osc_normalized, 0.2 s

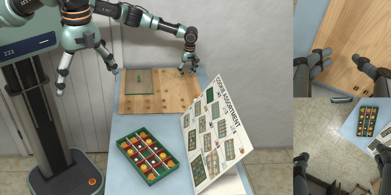R 623 -10 1379, 0 0 -100, 0 100 0, 126, tips 0 -75 146, 12 74 147, -12 74 147. L 329 741 921, 0 0 -100, -23 -97 0, 38, tips 0 28 146, 12 -27 147, -12 -27 147. Base. Camera 1116 -245 1741, -59 51 -63, 66 75 0

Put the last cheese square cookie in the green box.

[-0.002, -0.001, 0.000, 0.000, 0.000, 0.000, -1.00, 0.000, 0.000, 0.000, 0.000, 0.000, 0.000, 0.000, 0.000, 0.000, -0.003, 0.000, 0.002, 0.000, 0.000, 0.000, 0.40, 0.000, 0.000, 0.000, 0.000, 0.000, 0.000, 0.000, 0.000, 0.000, -0.009, 0.064, -0.118]
